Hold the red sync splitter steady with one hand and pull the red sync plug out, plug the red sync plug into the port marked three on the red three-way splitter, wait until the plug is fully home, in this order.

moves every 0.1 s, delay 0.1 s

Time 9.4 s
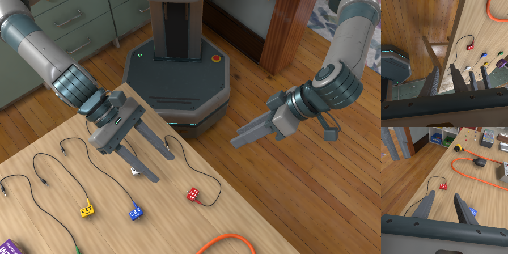C559 R488687329565565460448500415054e389641422 L530681346438578499461467414032e600636428

R523519490 L499467459500476520500
R517514493 L501476469499483514500
R509507496500501500500 L501485483499490508500
hold
hold
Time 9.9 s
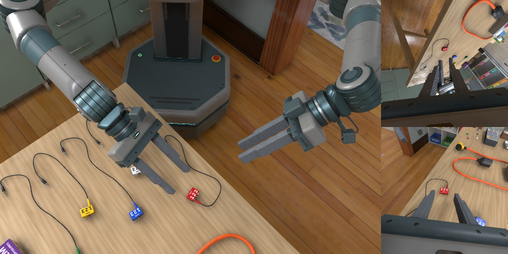C559 R496694325565564459447500415054e398646419 L530671333424562480493463407032e603639428

hold
hold
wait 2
R499498502 L497499502
hold
hold
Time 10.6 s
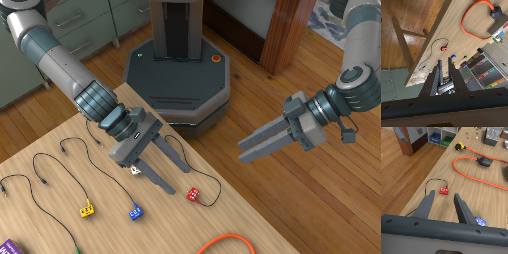C559 R496694325565564459447500415054e398646419 L530671332424562480494463407032e603639428

hold
hold
R506501497
R513504493
R522507488499499500500
R524509486
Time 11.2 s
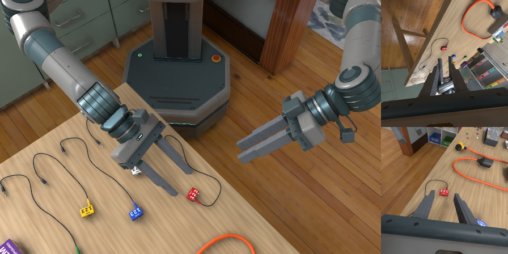C559 R499695323565564459447500415054e400647418 L530671333424562480494463407032e603639428

R521511488
R514512492
R506513496
R502513499
R499510501
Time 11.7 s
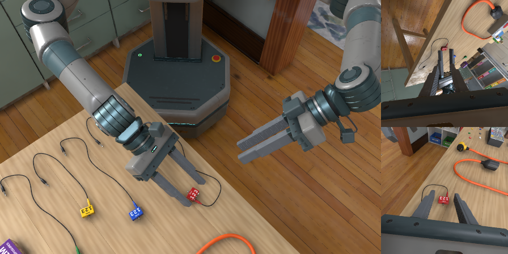C559 R506700319565564459447500415054e411652416 L530671332424562480494463407032e603639428

hold
hold
hold
R499499501500500500460
R499499501500500500460
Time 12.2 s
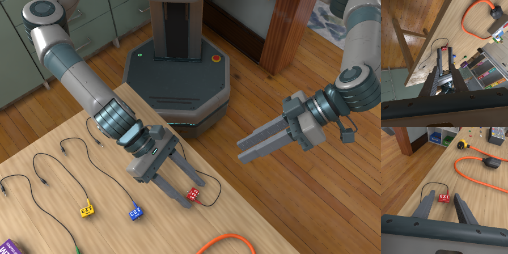C559 R506702319565564459447500415051e411653415 L530671333424562480494463407032e603639428

R500499501500500500464
hold
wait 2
R498491503498497501500
R497484505495492503500 L498500501
R495477509489485505500 L492504499
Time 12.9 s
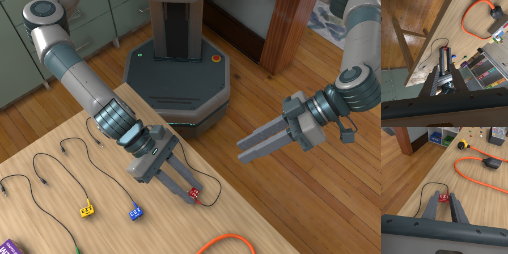C559 R506701319565564460448499414029e411654415 L530671332424562480494463407032e603639428

R492475514484478507500 L484511497
R489477518480473507500 L475518494
R487480521479471507500 L469523493
R488485521481474505500 L466526492
R490489518485479503500 L465527492
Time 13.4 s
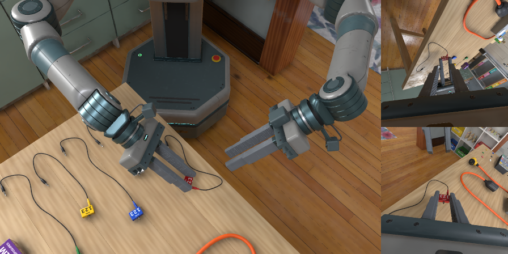C559 R502693325571562467479473406029e404653416 L522677330424562480494463407032e600642426

R493494512490486501500 L469524493
L474520494
L483512497
hold
L497501501
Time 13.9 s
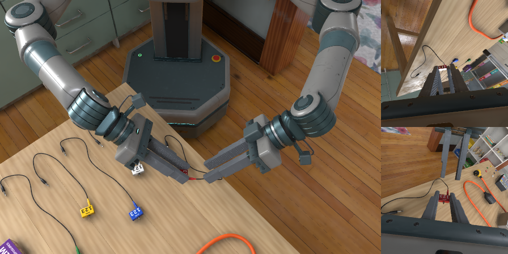C559 R500691328575559471494462408029e400657417 L511686327424562480494463407032e593647421

R500498502
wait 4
L500498501
hold
hold
R499499501
hold
hold
L495502500499500499486
L490506499
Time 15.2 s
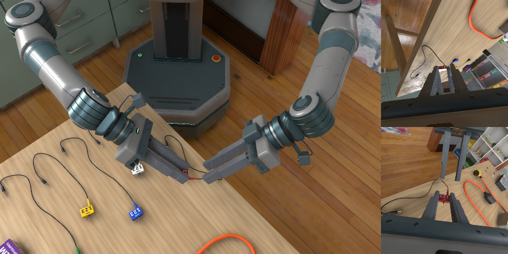C559 R500691328575559471494462407029e400657417 L511686327424562480494463407032e593647421

L486511498
L484513497
L484512498500499500500e486506492
L485511498e487505494
L490507499
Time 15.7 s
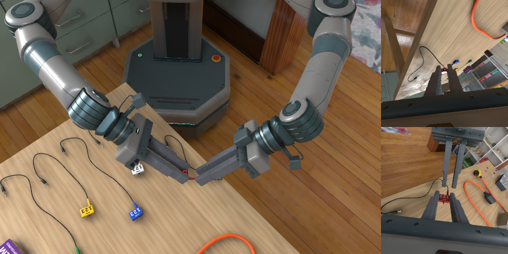C559 R500691328575559471494462407029e400657417 L506690326425562479494462408018e590649419

hold
L497501501499500500500
hold
L499499502
hold
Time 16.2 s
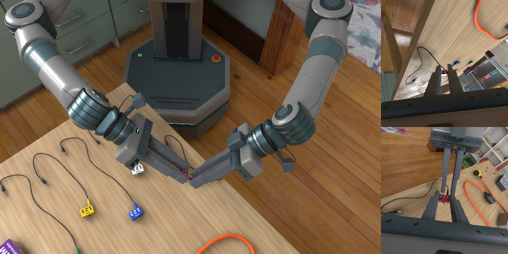C559 R500691328575559471494462407029e400657417 L504692325425562479495462408018e588649418

L500498501500500500482
hold
hold
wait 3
L503499501
L507499501
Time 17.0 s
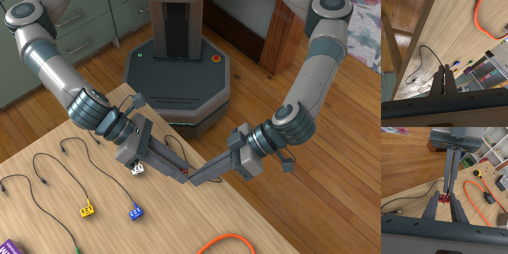C559 R500691328575559471494462408029e400657417 L504692325425562479494462408004e588649418

L511499501
L514499501
L513500504
L508501508
L502503512
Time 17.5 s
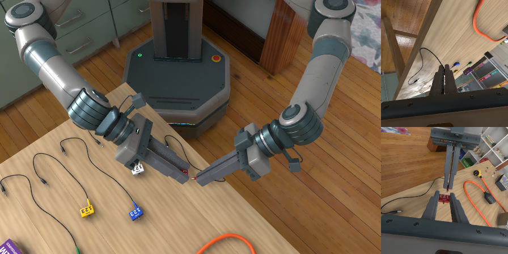C559 R500691328575559471494462407029e400657417 L508692325425562478495462408004e590650419

L498504513
L494502511
L492501507
L492499504
hold
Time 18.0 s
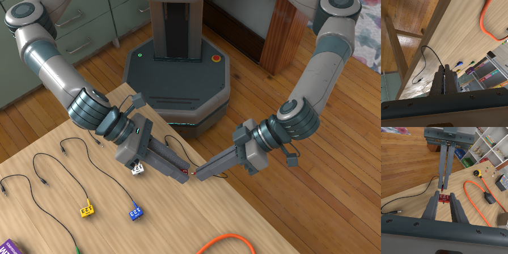C559 R500691328575559471494462407029e400657417 L507694329425562479495462408004e594650421

hold
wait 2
L498499501
L497500501
L496500501
L495499501
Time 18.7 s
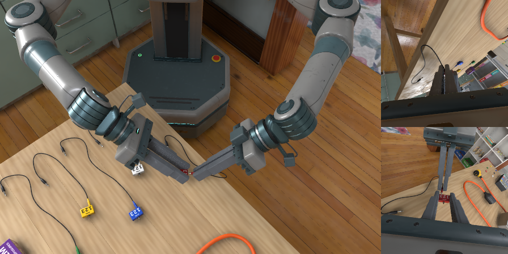C559 R500691328575559471494462408029e400657417 L506694329425562479494462408004e594650421

L493499502
L492499502
L490499502
L490499502
L491499502
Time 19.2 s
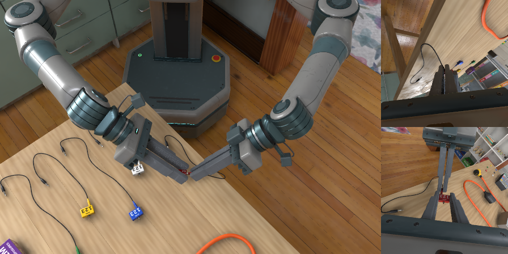C559 R499691328575560471494462408029e399657417 L504694329425562478495462408004e593650420

hold
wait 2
L498499502
L502499502e497501498
L504499502e499500500
L505499502
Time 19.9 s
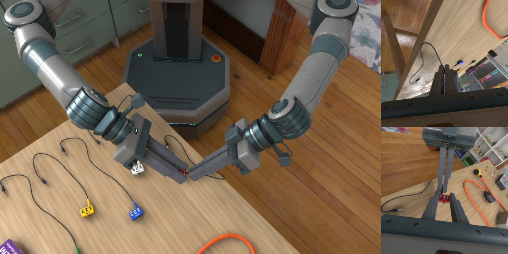C559 R499691328575560471494462408029e399656417 L503694329425562478495462408004e592650420

hold
hold
hold
hold
hold
L500499501500500500526
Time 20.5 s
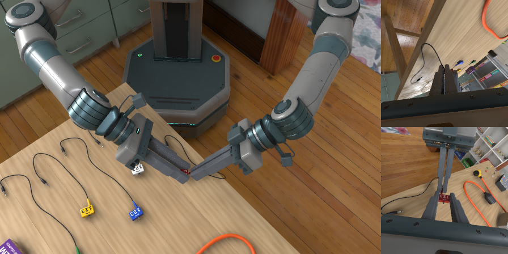C559 R500691328575559471494462407029e400657417 L504694329425562479494462408004e593649421

hold
hold
hold
L503496502
L510491504
L519483506
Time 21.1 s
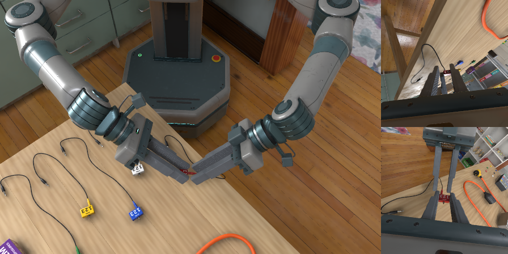C559 R500691328575559471494462407029e400657417 L505694329425562479494462408030e593650421

L528475509
R501498499502503500500 L534469511
R503499494505507500500 L539465512
R506500487509512499500 L540464513e520485515
R508502480513517498500 L540465513
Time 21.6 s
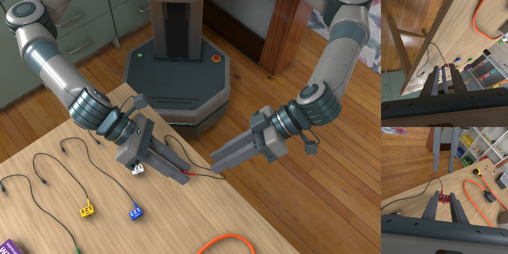C559 R501691327574560470491465407029e401656417 L517683333425562478495462408030e601646425

R510504475516522496500 L536469511
R511506471518526495500 L529474509
R510511472518526494500 L520482507
R509515476517524493500 L511489505
R506517483513519494500 L504495503
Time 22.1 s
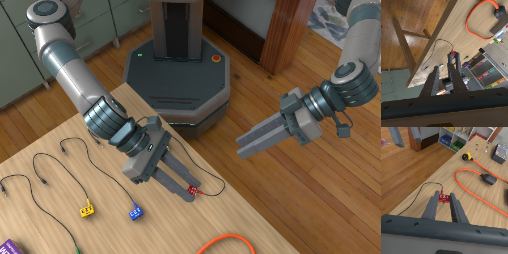C559 R505694317567564463460489409029e414653415 L530673336424562478495462408030e608641431

R503518490507512496500
R501517496503506498500
R499515499
R499510501
R499505502
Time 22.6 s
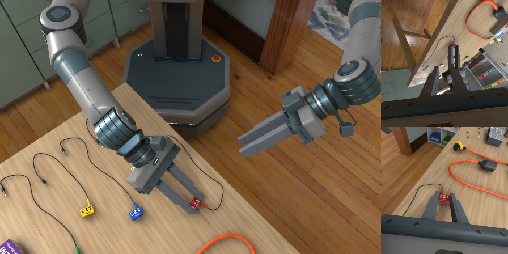C559 R507702312565565460448500415029e421657414 L531672337424562479495462408030e609641432

hold
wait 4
L498499501
hold
hold
R498499502500500500531
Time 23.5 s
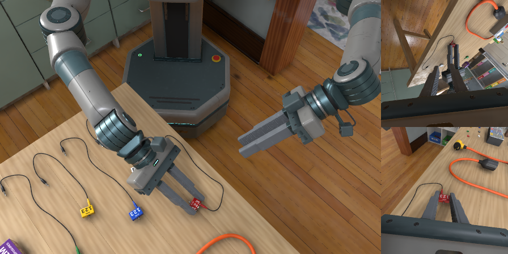C559 R507702313565564460448500415029e421657414 L531672337424562479494462408030e609641432

hold
R499499502
hold
R496495504
R490490507
R483479511e477486503
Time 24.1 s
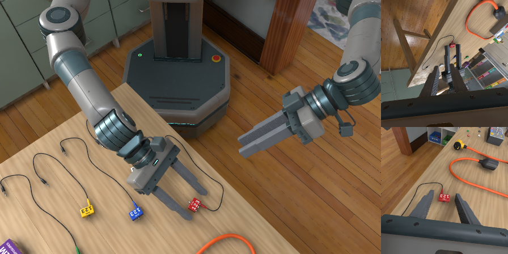C559 R506702313565565460448500415060e420657414 L531672337424562479495462408030e608641432

R479467515e472477504
R478456516e472471506
R479451515e477471507
R482453513
R485459510
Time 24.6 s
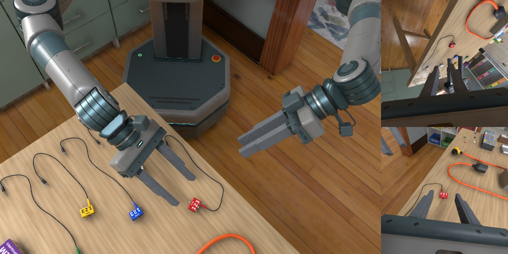C559 R498688318565564460448500415060e408648416 L531672337424562479495462408030e609641432

R490470508
R494483505
hold
hold
hold
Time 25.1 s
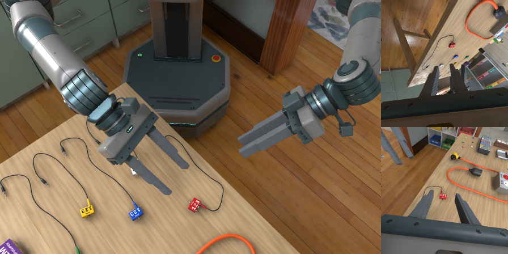C559 R495679320565565460448500415060e404641418 L531672337424562479494462408030e608641432

hold
hold
hold
hold
hold
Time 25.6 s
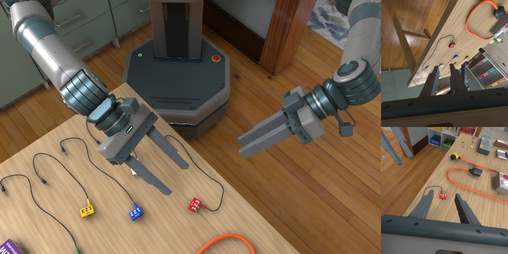C559 R495679320565565460448500415060e404641418 L531672337424562479494462408030e608641432

hold
hold
hold
hold
hold
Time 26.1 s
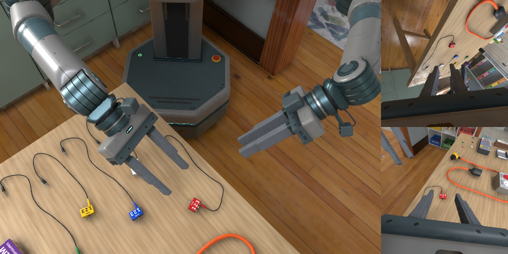C559 R495679320565565460448500415060e404641418 L531672337424562479494462408030e608641432

hold
hold
hold
hold
hold
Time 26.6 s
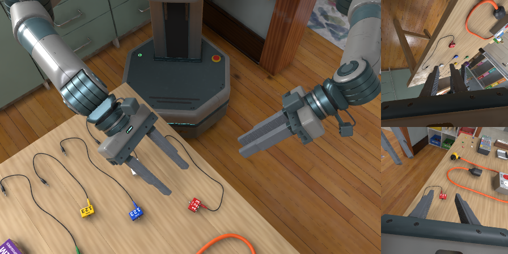C559 R495679320565565460448500415060e404641418 L531672337424562479494462408030e608641432

done
